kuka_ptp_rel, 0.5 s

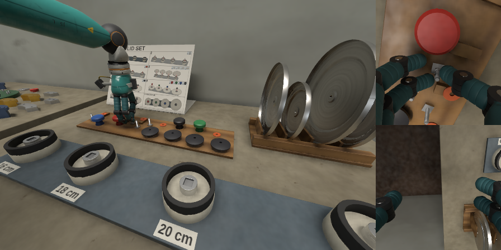R joints 99 115 -62 116 119 -105 -61, 308 -422 338, 0 1 -100, -1 100 1, 80, tips 0 -49 145, 12 48 147, -12 48 147. L joints 78 65 -76 76 -90 75 43, 543 358 26, 0 1 -100, 96 26 0, 9, tips 0 10 142, 12 -21 147, -12 -11 144. Torso joints 467. Base. Head 18 29. Camera 194 28 234, 83 27 -48, 31 -95 0

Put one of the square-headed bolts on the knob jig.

R: GRIP(80.3)
L: GRIP(2.7)
L: SET_thumb({thumb_x 0.0, thumb_y -3.0, thumb_z -0.9})
L: SET_middle({middle_x 0.0, middle_y 3.1, middle_z -1.0})
